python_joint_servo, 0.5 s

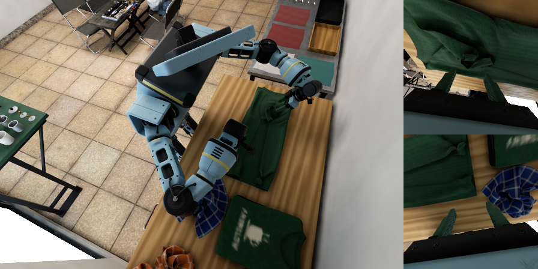R joints 110 52 -76 130 95 -100 78, 372 -206 1011, 0 -1 -100, 1 -100 1, 69. L joints 106 28 -92 59 105 -108 34, 524 242 904, -53 -2 -85, 1 -100 1, 64. Torso joints 435. Base. Camera 439 -593 1852, -24 45 -86, 92 38 -5
right.servo_j([1.913, 0.902, -1.321, 2.274, 1.666, -1.753, 1.361])
right.gripper.move(0.069)
left.servo_j([1.847, 0.483, -1.611, 1.033, 1.834, -1.888, 0.590])
left.gripper.move(0.064)
torso.move(0.435)
base.move(0.000, 0.000, 0.000)

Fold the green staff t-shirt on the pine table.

left.servo_j([1.782, 0.476, -1.616, 1.001, 1.792, -1.834, 0.554])
left.gripper.move(0.061)
